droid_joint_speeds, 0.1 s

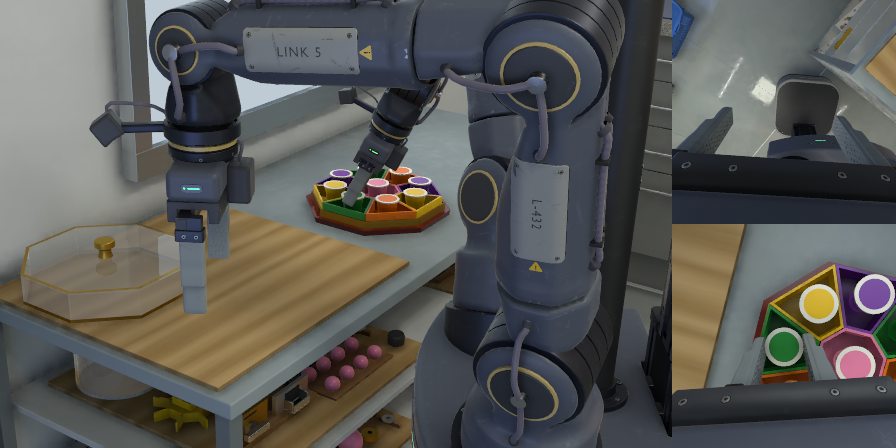R joints 51 12 -18 109 34 32 -86, 285 -569 53, 41 -8 -91, -19 -98 0, 40. L joints -23 6 -6 96 -19 84 20, 386 198 265, 0 0 -100, 0 -100 0, 110. Torso joints 508. Base. Camera 202 1103 705, 6 -92 -39, -100 -7 2

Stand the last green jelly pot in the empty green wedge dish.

[0.00, 0.01, 0.00, 0.01, 0.01, -0.01, -0.01, 0.50, 0.00, 0.00, 0.00, 0.00, 0.00, 0.00, 0.00, 0.00, 0.000, 0.000, 0.000, 0.00]
